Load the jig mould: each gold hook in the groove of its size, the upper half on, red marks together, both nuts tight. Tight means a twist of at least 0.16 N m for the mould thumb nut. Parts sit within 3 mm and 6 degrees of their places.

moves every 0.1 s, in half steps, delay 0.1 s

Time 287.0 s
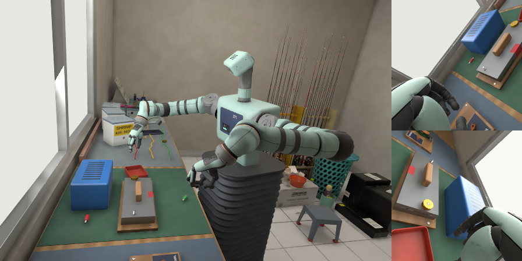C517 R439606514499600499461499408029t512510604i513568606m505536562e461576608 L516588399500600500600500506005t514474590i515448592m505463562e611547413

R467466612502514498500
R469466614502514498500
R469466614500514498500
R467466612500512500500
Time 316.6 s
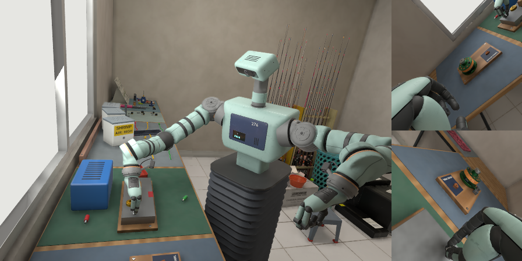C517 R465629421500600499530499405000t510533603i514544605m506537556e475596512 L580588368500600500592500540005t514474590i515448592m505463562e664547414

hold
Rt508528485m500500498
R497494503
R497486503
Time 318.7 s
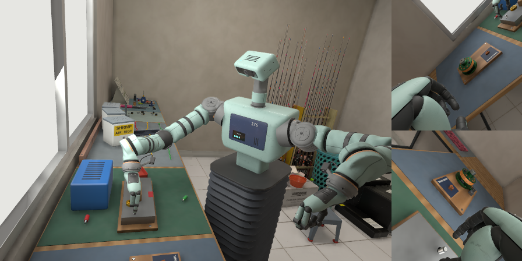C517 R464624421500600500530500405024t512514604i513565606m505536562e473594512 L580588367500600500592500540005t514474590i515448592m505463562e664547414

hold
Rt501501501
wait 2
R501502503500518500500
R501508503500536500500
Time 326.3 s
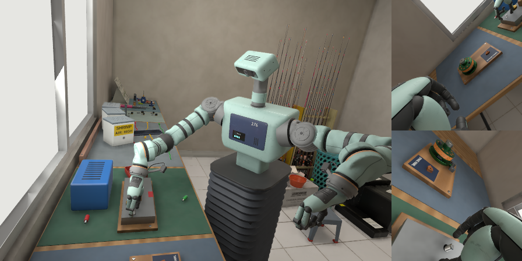C517 R464628421499600500486500401023t512515604i513564605m505536562e475600516 L580588367500600500592500540005t514474590i515448592m505463562e664547414

Rt500505500i499496500
hold
Ri500495500
Rt500504500i500495500
Rt500504500i500495500
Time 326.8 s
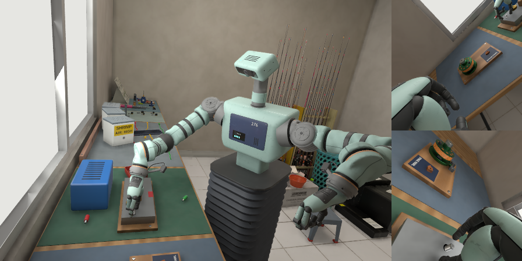C517 R464628421500600500486500401016t513519604i512560605m505536562e475600516 L580588367500600500592500540005t514474590i515448592m505463562e664547414

Rt500504500i500495500
Rt500504500i500495500
Rt500504500i500495500
Rt500504500i501495500
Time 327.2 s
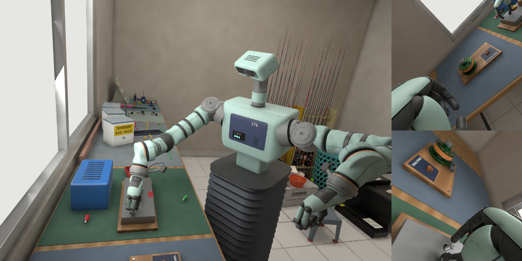C517 R464628421500600500486500401009t513524605i513554605m505536562e475600516 L580588367500600500592500540005t514474590i515448592m505463562e664547414

Rt500504500i501495500
Rt500504500i501495500
Rt500505500i500495500
Rt500505500i500499500
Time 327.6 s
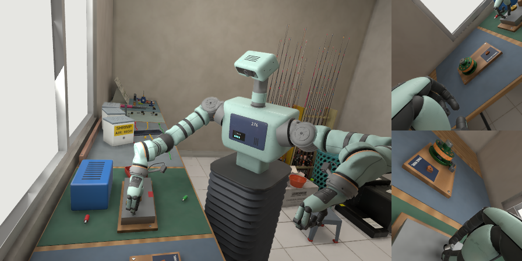C517 R464628421500600500486500401001t513528605i514549606m505536562e475600516 L580588367500600500592500540005t514474590i515448592m505463562e664547414

Rt500505500
Rt500501499i501497499
Rt501511496i502485495m500500499
Rt503522490i505475488m500500497
Rt504528485i507469482
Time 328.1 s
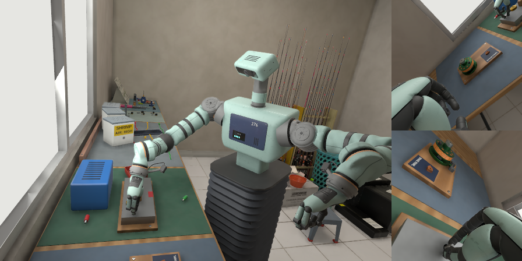C517 R464628421500600500486500401000t513532604i513547606m505536562e475600516 L580588367500600500592500540005t514474590i515448592m505463562e664547414

R500496504500510500500i506471483m500500497
R500496504501530498500t504528485m500500497
R500496504500546500500
R500496504500550500500i506471483m500500497
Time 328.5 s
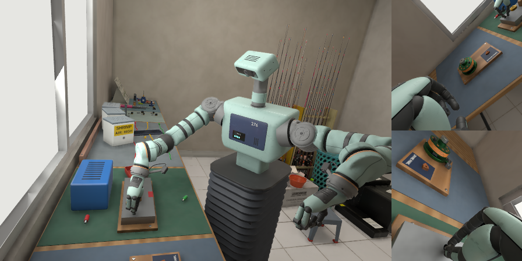C517 R464628421500600500471500404000t511533604i514546605m505537558e476601515 L580588367500600500592500540005t514474590i515448592m505463562e664547414

R498496504500538500500
R498496504499518502500
Rt507527485m500500498
hold
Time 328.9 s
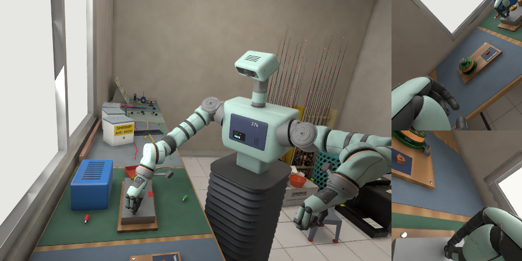C517 R465628421500600500450500413000t511533604i514545605m506537555e478602514 L580588367500600500592500540005t514474590i515448592m505463562e664547414

hold
R497486505m500501499
R497476505
R496472505
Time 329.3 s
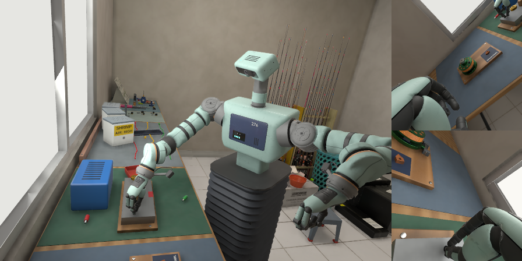C517 R465627420500600500451500413000t515537602i515542604m506537553e478602513 L580589367500600500592500540005t514474590i515448592m505463562e664547414

R492478507t501522488m500501499
hold
R501494503
Rt495497503i500499501m500498510
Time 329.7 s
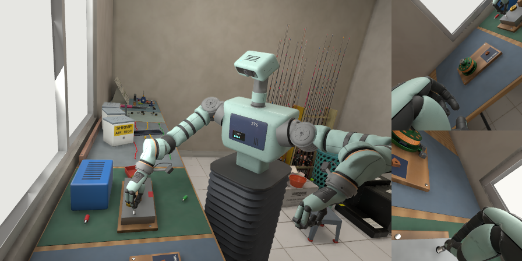C517 R464624421500600500450500413000t518539601i514543604m506538553e477601513 L579588368500600500592500540005t514474590i515448592m505463562e664547414

hold
Rt495499502
Rt499510496i503486494m500501501
Rt500514494i503484493
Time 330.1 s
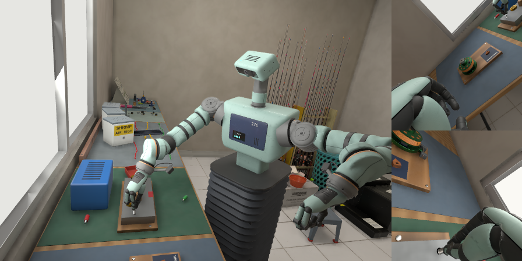C517 R464624421499600500451500413000t515535605i515544606m506536562e477601513 L580588367500600500592500540005t514474590i515448592m505463562e664547414

Rt499503498i500495498
Rt498487500i498510500m500500501
Rt498478500i498522500
Ri498520500
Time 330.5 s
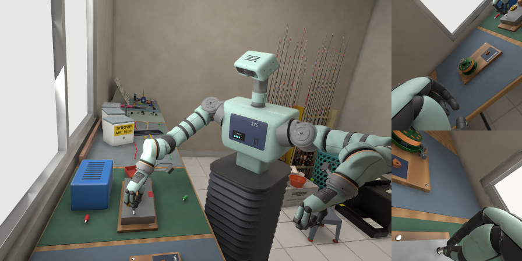C517 R464624421499600500451500413005t513526604i515551606m506537562e477601513 L580588367500600500592500540005t514474590i515448592m505463562e664547414

hold
Rt500495500
hold
hold
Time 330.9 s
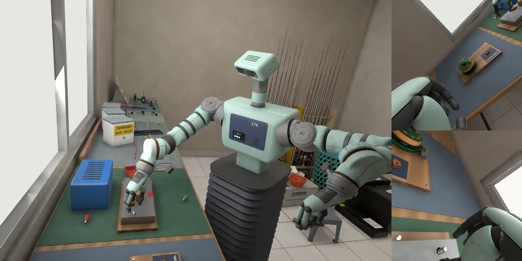C517 R464624421500600500451500413024t512514604i513565606m506537562e477601513 L580588367500600500592500540005t514474590i515448592m505463562e664547414

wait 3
R501502503500486500500
R501510503500468500500
R498512504500460500500
R498512504498458499500
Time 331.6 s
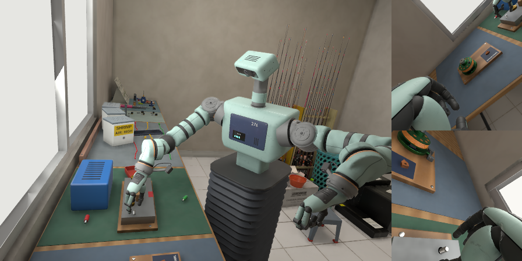C517 R464626421499600500465500406024t512514604i513565606m506537562e476600515 L580588367500600500592500540005t514474590i515448592m505463562e664547414

R498510504498466499500
R501506503499478497500
R501500503
R499498502500498500500
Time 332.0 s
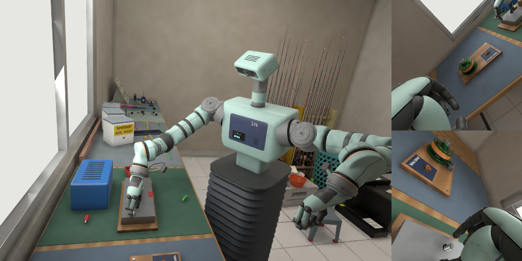C517 R464628421500600500486500401024t512514604i513565606m506537562e475600516 L579588367500600500592500540005t514474590i515448592m505463562e664547414

hold
hold
R500496504t501503500i500497500
Rt501505500i500495500
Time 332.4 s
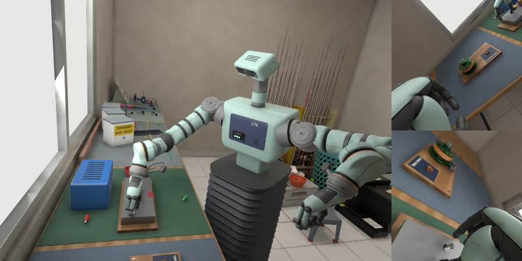C517 R464628421500600500486500401023t512514604i513564606m506537562e475599516 L580588367500600500592500540005t514474590i515448592m505463562e664547414

Rt500505500i500494500
Rt500504500i500494500
Rt500504500i500494500
Rt500504500i500494500
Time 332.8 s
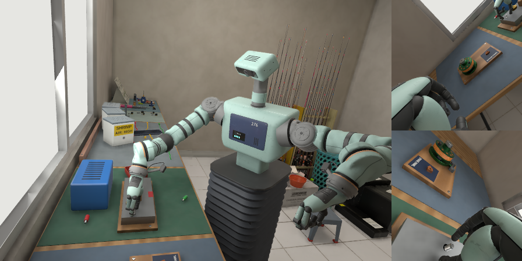C517 R464628421500600500486500401014t513520604i513557606m506537562e475600516 L580588367500600500592500540005t514474590i515448592m505463562e664547414

Rt500504500i500494500
Rt500504500i500494500
Rt500504500i501494500
Rt500504500i501494500
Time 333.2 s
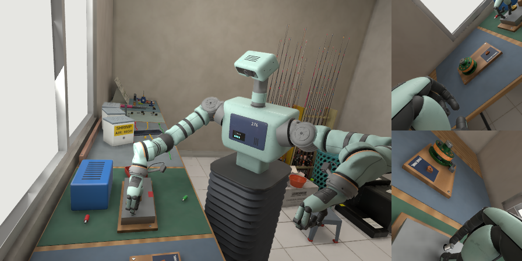C517 R464628421500600500486500401006t513524604i513550606m506537562e475600516 L580588367500600500592500540005t514474590i515448592m505463562e664547414

Rt500504500i501494500
Rt500504500i500499499
Rt500505500i500499499
Rt500505500i500499499
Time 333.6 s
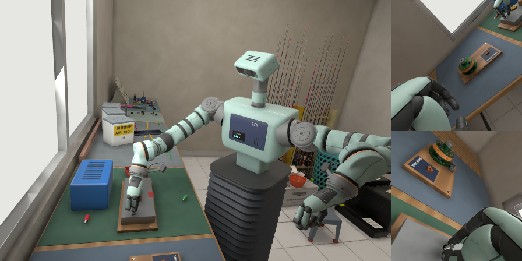C517 R464628421500600500486500401001t513529604i513547607m506537562e475599516 L580588367500600500592500540005t514474590i515448592m505463562e664547414

R500498504500504500500t500505500i500500499
R500498504500520500500t500504498i501491497
R500498504500540500500t501515494i504478491m500500498
R500498504500548500500t503525487i507468483m500500497
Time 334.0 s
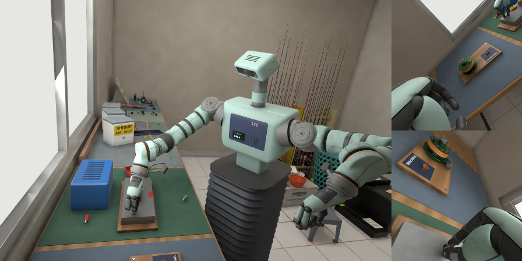C517 R464628421500600500471500404000t513531604i513546606m506537562e476601515 L580588367500600500592500540005t514474590i515448592m505463562e664547414

R500496504500548500500t504528485i507466480
R499496506499530502500m500500497
Ri507468481
R497496507500502500500t506527486m500500497
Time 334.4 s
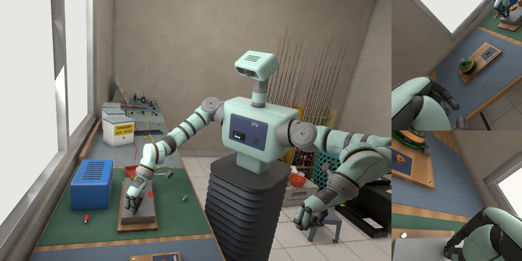C517 R465629421500600499451499413000t511532604i514545606m506537558e478602514 L580588367500600500592500540005t514474590i515448592m505463562e664547414

hold
R497494505
R497486507t507527486m500500498
R497476507
R497472507
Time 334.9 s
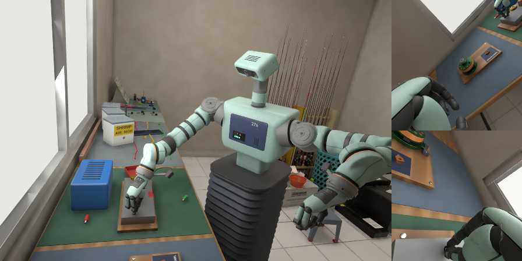C517 R465628421500600499451500413000t512533604i514544606m506537555e478602514 L579589367500600500592500540005t514474590i515448592m505463562e664547414

R493476510t502523487m500500498
Rt502523487m500501498
hold
Rt503524487
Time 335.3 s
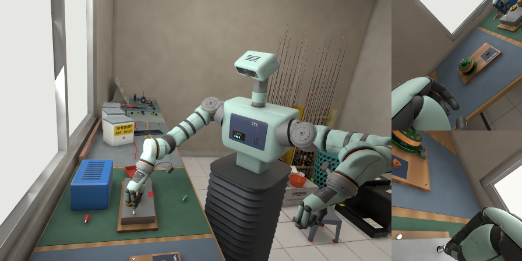C517 R464624422500600499450500413000t513536603i514541605m506538553e477601514 L579588368500600500592500540005t514474590i515448592m505463562e664547414

hold
hold
Rt508519491i504482488
Rt506511495i502494495
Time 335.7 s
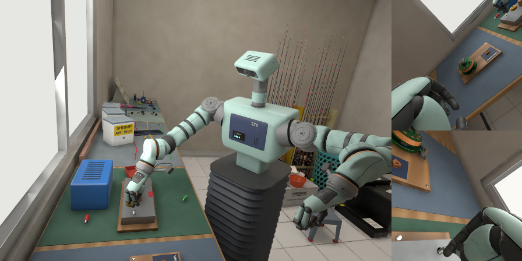C517 R464624421500600500450500413000t509546597i518525597m506538553e477601513 L580588367500600500592500540005t514474590i515448592m505463562e664547414

Rt505497501i499508504m500500502
Rt502478505i497528509m500499506
Rt499468506i497535508
Rt499470505i498530506m500500505
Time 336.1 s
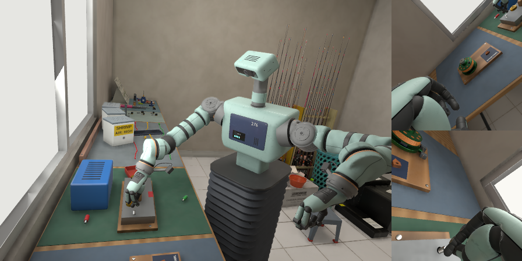C517 R464624421500600500450500413000t508540599i516536601m506537556e477601513 L580588367500600500592500540005t514474590i515448592m505463562e664547414

Rt504480503i498522502m500500505
Ri499509500
hold
hold
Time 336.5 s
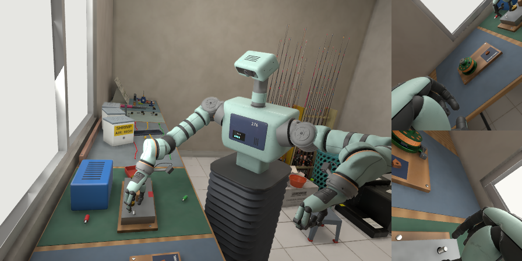C517 R464624421500600500451500413024t512514604i514565606m506537562e477601513 L580588367500600500592500540005t514474590i515448592m505463562e664547414

Rt501500501
Rt501501501i499499500
Rt501501500
hold
R499498502500496500500
R499504502500482500500
R501508503500468500500
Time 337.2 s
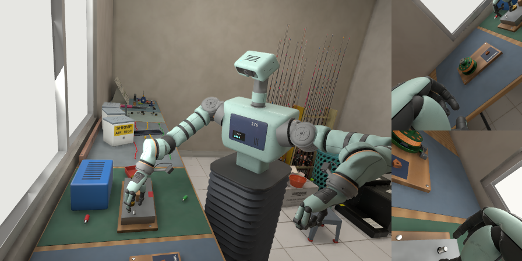C517 R464625421500600500453500412023t513514604i513564606m506537562e477601514 L580588367500600500592500540005t514474590i515448592m505463562e664547414

R501512503500460500500
R498512504500460500500
R498508504500468500500
R501504503500480500500
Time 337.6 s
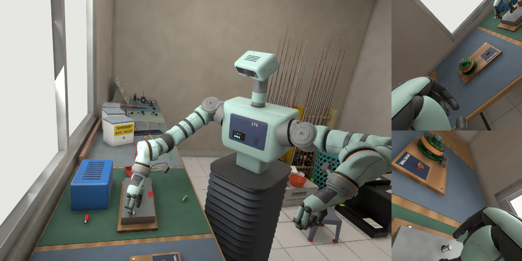C517 R464628421500600500480500402023t513514604i513564606m506537562e475600516 L579588367500600500592500540005t514474590i515448592m505463562e664547414

hold
hold
Rt500501500i500498499
Rt500504500i500494499
Ri500495500
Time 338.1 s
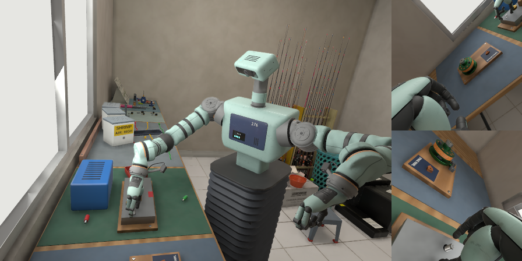C517 R464628421500600500486500401022t513515604i513562605m506537562e475599516 L580588367500600500592500540005t514474590i515448592m505463562e664547414

Rt500504500i500496500
Rt500504500i500496500
Rt500504500i500495500
Rt500504500
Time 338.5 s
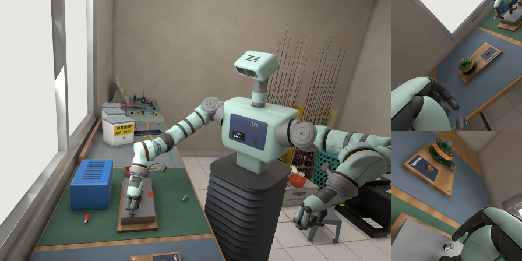C517 R464628421500600500486500401015t513519604i513557605m506537562e475599516 L580588367500600500592500540005t514474590i515448592m505463562e664547414

Rt500504500i500496500
Rt500504500i500495500
Rt500504500
Rt500504500i501495500
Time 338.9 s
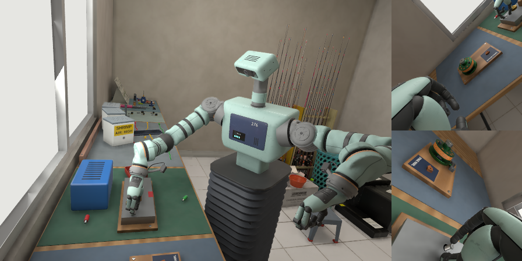C517 R464628421500600500486500401008t513524604i513552605m506537562e475599516 L580588367500600500592500540005t514474590i515448592m505463562e664547414

Rt500504500i501495500
Rt500504500i501495500
Rt500504500i500500499
Rt500504500i500501499
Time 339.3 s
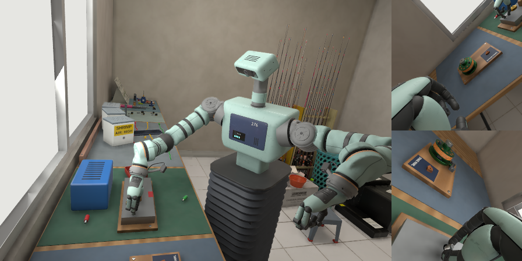C517 R464628421500600500486500401001t513529604i514548606m506537562e475599516 L580588367500600500592500540005t514474590i515448592m505463562e664547414

Rt500504500
Rt500505500
Rt500507498i501492498m500499499
Rt502518492i503481492m500500497
Rt503527485i505473485
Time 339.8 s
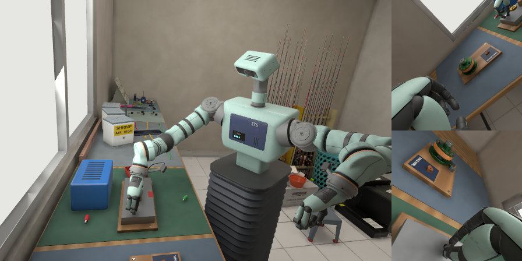C517 R464628421500600500486500401000t513532605i514548605m506537562e475599516 L580588367500600500592500540005t514474590i515448592m505463562e664547414

Rt504527485i505474485m500500497
R501496503500514500500t504528485i504474485m500500497
R499496502500534500500
R499496502500546500500m500500497
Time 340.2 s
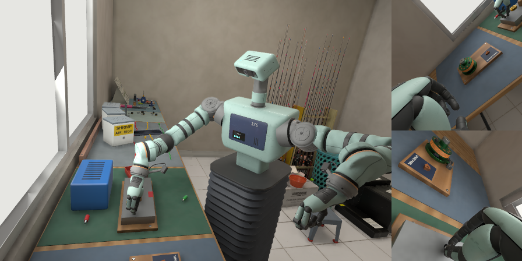C517 R464629421500600500474500404000t512533604i514546604m506537558e475600515 L580588367500600500592500540005t514474590i515448592m505463562e664547414

R498496504500550500500
R498496504500536500500
Ri505475486m500500498
hold
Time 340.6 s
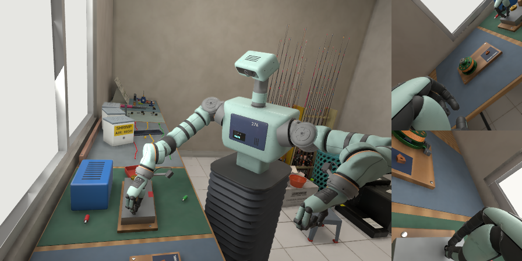C517 R465629421500600501450501413000t511533604i514546604m506537555e478602514 L580588367500600500592500540005t514474590i515448592m505463562e664547414

R496496505499500502500
Rt508528485m500501498
R496496505500500500500
R496488505
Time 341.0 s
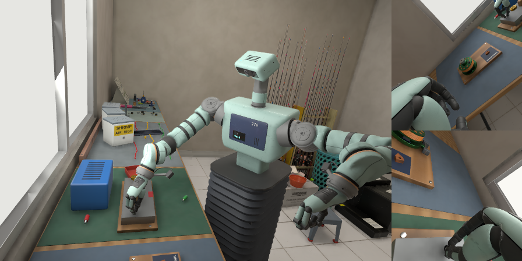C517 R465628421500600500450500413000t511533604i514546604m506538553e478602514 L580588367500600500592500540005t514474590i515448592m505463562e664547414

R497478505
R497472505
R495476506t501524486i505476486
R498486504t498521488i505477486
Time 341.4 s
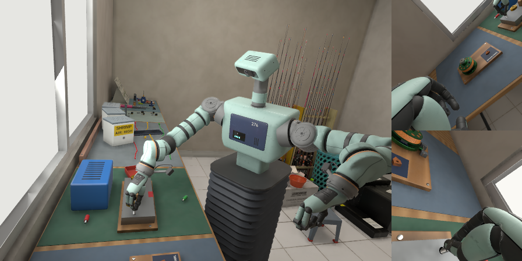C517 R464625421500600500450500414000t520541601i514543604m506538553e477601513 L579588367500600500592500540005t514474590i515448592m505463562e664547414

Rt493495503i500502502m499499510
Rt493496503i500501502
Ri500498501
Rt497505498i501492497m500500502
